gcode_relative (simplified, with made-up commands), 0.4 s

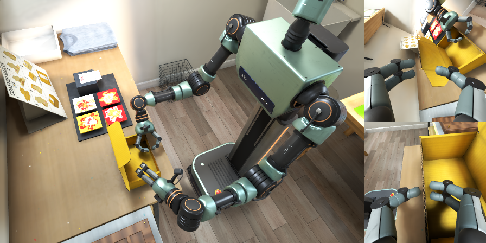R 554 -76 47, 6 78 -62, 100 -7 0, 16, tips 0 -17 129, 12 16 130, -12 16 130. L 628 97 261, 27 -90 -34, -47 19 -87, 36, tips 0 27 130, 12 -26 131, -12 -26 131. Base. Camera 700 420 1028, -30 -49 -82, -90 43 7

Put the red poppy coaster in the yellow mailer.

T1 G91 G1 X-1.0 Y-3.9 Z9.9 A0.0 B0.0 C0.0 S24.3
T1 M100 (thumb) 0.0 -4.2 0.1
T1 M100 (index) 0.0 4.2 0.5
T1 M100 (middle) 0.0 4.2 0.1
